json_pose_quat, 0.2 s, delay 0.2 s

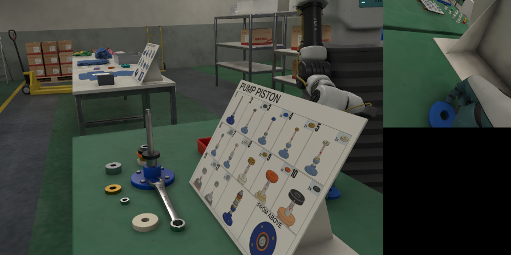R 539 -300 814, 8 12 -99, 81 -59 0, 33, tips 15 12 124, 15 76 125, 7 44 72, -10 40 64, -21 40 57. Base. Camera 1300 -625 1209, -96 1 -29, 2 100 -4
{"arm": {"position": [0.539, -0.300, 0.814], "rotation": [0.033, -0.889, -0.452, -0.063], "gripper": 0.033, "thumb": [0.015, 0.012, 0.124], "index": [0.015, 0.076, 0.125], "middle": [0.007, 0.044, 0.072], "ring": [-0.010, 0.040, 0.064], "little": [-0.021, 0.040, 0.057]}, "base": [0.000, 0.000, 0.000]}

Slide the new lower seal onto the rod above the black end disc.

{"arm": {"position": [0.539, -0.299, 0.838], "gripper": 0.018, "thumb": [0.016, 0.022, 0.123], "index": [0.016, 0.066, 0.124], "middle": [0.007, 0.044, 0.067], "ring": [-0.010, 0.040, 0.059], "little": [-0.021, 0.040, 0.054]}}
